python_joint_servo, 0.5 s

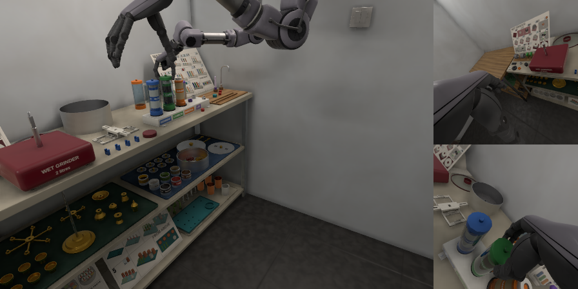R joints -12 10 105 -13 -64 42, 407 -378 1018, 0 1 -100, 83 -56 0, 52, tips 14 13 124, 24 80 125, 5 79 125, -12 42 56, -28 40 51. L joints 19 3 107 3 -89 1, 553 286 1184, 0 0 -100, -100 0 0, 96, tips 15 12 123, 26 -105 124, 5 -106 125, -16 -106 122, -40 -102 103. Torso joints 716. Base. Camera 609 890 1252, -30 -86 -42, -94 34 -3
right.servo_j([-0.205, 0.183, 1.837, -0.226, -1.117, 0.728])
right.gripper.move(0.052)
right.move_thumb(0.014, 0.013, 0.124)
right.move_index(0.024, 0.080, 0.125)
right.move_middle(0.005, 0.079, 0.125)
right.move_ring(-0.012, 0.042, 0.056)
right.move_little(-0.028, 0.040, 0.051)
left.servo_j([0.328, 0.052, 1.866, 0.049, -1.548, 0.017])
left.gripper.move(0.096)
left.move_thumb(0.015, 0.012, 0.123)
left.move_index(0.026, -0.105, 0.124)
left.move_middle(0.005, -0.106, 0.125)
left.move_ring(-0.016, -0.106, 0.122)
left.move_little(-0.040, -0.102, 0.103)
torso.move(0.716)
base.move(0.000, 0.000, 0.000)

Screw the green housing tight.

right.servo_j([0.079, 0.002, 1.515, -0.644, -1.657, 1.631])
right.gripper.move(0.037)
right.move_thumb(0.016, 0.029, 0.123)
right.move_index(0.023, 0.073, 0.125)
right.move_middle(0.005, 0.073, 0.124)
right.move_little(-0.027, 0.040, 0.051)
left.servo_j([0.329, 0.051, 1.866, 0.049, -1.548, 0.016])
